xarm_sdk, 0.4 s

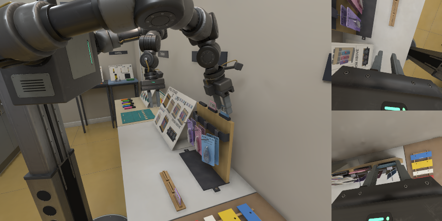R 664 -100 316, 33 10 -94, 28 -96 0, 49. L 395 86 282, 6 -25 -97, -96 -28 1, 24. Base. Camera 448 -710 543, 0 94 -34, 100 -2 -5
right.set_servo_cartesian([663.5, -100.4, 315.8, -179.8, -20.0, 16.3])
right.set_gripper_position(380)
left.set_servo_cartesian([394.8, 86.1, 282.3, 179.4, -14.9, -73.5])
left.set_gripper_position(185)
base.move(0.0, 0.0, 0.0)

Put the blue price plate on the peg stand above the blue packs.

right.set_servo_cartesian([663.7, -100.4, 309.0, -179.9, -20.0, 16.4])
right.set_gripper_position(334)
left.set_servo_cartesian([395.1, 86.3, 282.5, 179.4, -14.8, -73.5])
base.move(0.2, 0.0, 0.0)
